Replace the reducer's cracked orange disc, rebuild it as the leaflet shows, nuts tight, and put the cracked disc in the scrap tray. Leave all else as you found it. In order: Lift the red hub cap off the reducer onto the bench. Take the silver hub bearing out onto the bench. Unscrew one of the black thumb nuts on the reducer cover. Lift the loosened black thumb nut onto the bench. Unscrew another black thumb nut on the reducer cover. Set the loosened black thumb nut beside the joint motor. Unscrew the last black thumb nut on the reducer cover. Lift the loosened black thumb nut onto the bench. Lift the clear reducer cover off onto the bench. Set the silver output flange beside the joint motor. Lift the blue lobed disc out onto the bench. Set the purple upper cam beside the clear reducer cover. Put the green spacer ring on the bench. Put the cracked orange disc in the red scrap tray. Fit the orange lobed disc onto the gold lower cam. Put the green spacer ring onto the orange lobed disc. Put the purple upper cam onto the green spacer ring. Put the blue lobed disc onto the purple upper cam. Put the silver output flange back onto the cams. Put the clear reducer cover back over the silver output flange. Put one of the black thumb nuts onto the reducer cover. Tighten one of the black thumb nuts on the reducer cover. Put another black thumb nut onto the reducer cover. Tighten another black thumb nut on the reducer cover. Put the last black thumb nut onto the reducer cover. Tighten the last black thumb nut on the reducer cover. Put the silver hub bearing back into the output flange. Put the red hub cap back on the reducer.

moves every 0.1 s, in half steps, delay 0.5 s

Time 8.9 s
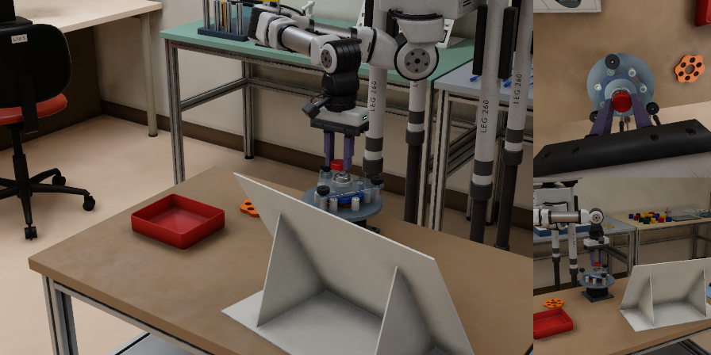C524 R537664635500600499417500556031e504609719

R410546460498500501500
R423562466
R439580471
R460596481
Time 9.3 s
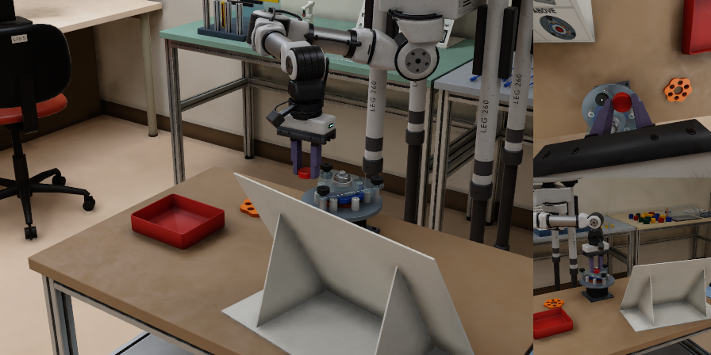C524 R518666627500600500418500557031e503612716

R480604492
R493600497
R499586498
R502560499
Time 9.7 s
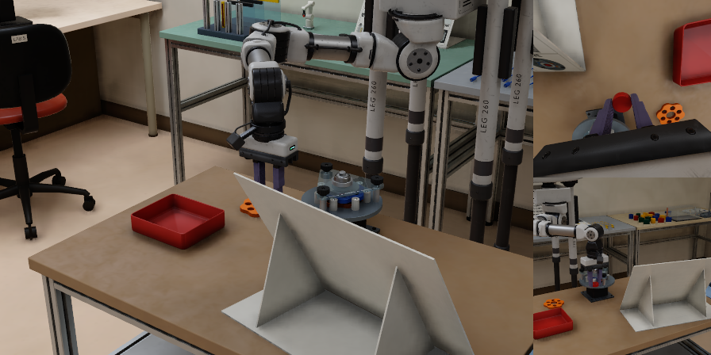C524 R500675620501600500418501557031e503618710

R502538499
R500518500
hold
hold
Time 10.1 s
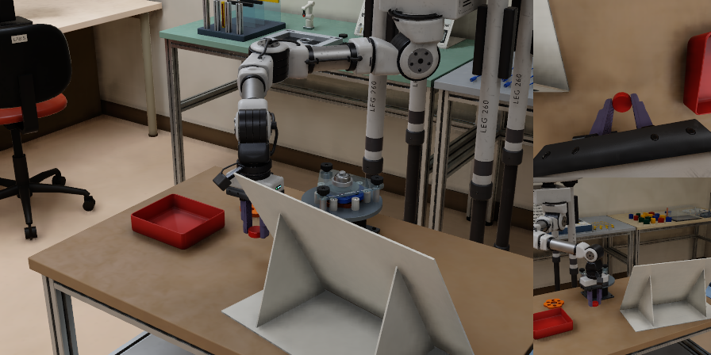C524 R495695617500600500418500557031e503629707

R500502500500500500514
hold
hold
hold
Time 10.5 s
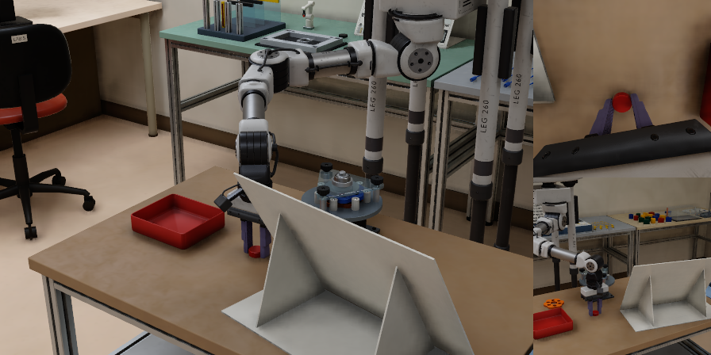C524 R495704617500600499417500557031e503633706

hold
hold
hold
hold
R500474500
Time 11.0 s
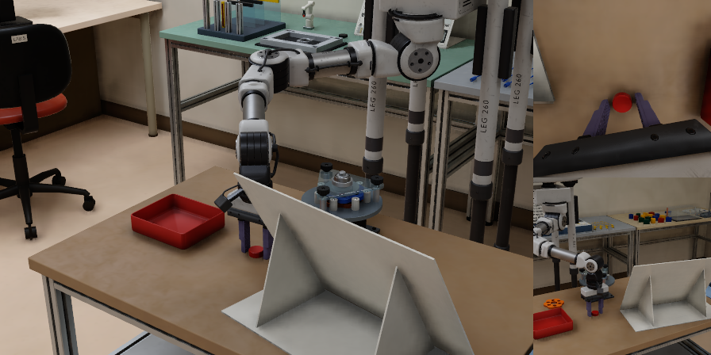C524 R495704617500600499417500556045e503633706

R500444500
R500412500
R502398503
R512390507
R528392512500500500503
R555408523
R577428534
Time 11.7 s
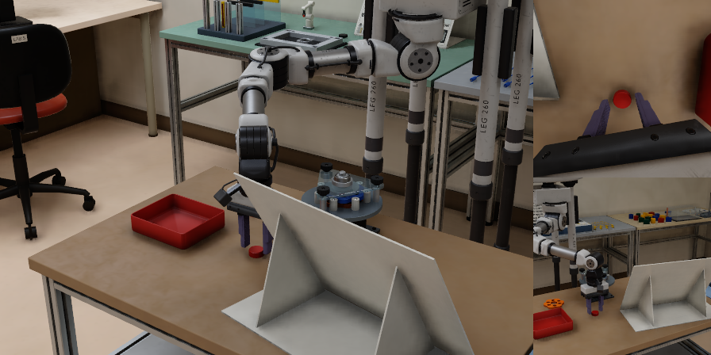C524 R495699617500600499418500557045e503630706

R594450542
R601466545
R605478547
R605486547
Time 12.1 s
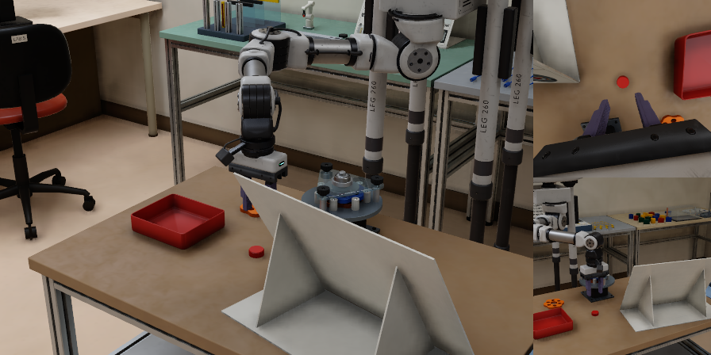C524 R498678618500600499418500557045e503619709

R601492545
R590500540
R565508528
R537516516
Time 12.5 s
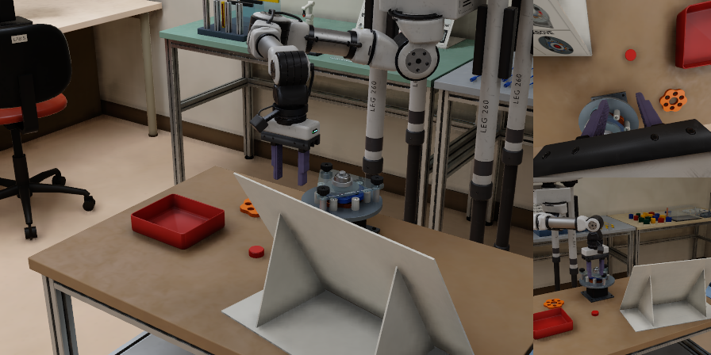C524 R515666626499600499418500557048e503612716

R516512506
hold
hold
hold
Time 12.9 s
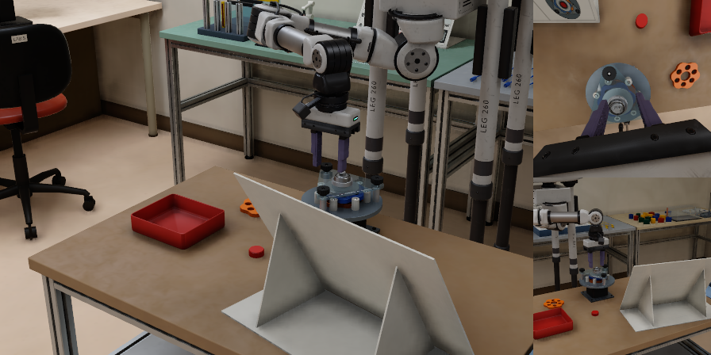C524 R535664635499600499417500556048e504608720

R500514500502500499500
R500524500
R500528500
R500520500
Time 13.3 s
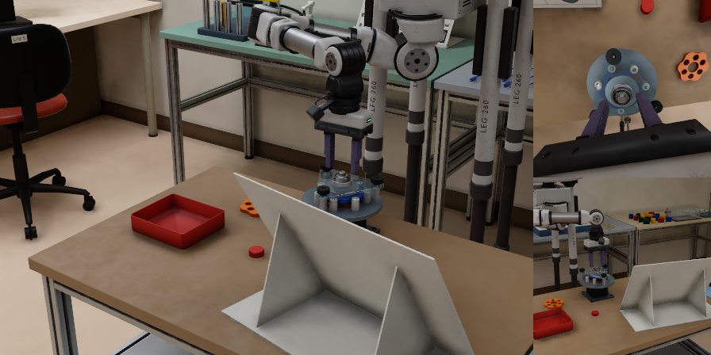C524 R540666637499600499417500557048e504609720

R500510500
hold
hold
R500500500500500500460
R500500500500500500460
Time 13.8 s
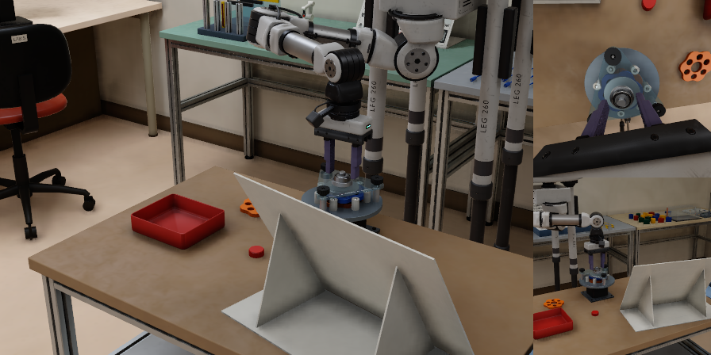C524 R540669637500600500418500557048e503611719

R500500500500500500460
hold
hold
R500500500500500500462
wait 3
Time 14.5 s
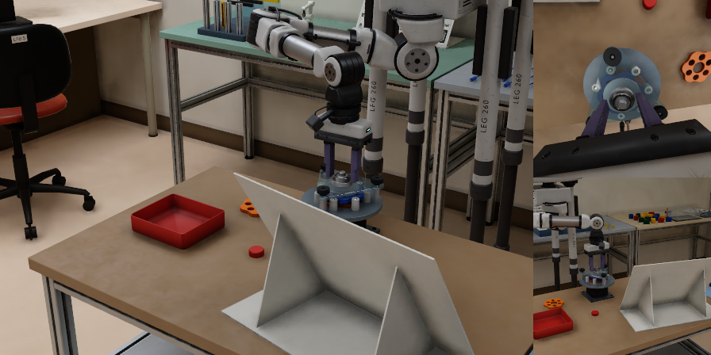C524 R540671637500600499418500557048e503611719

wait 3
R500482500
R501462497
R502452492
R506456481
R515472455
R523492428
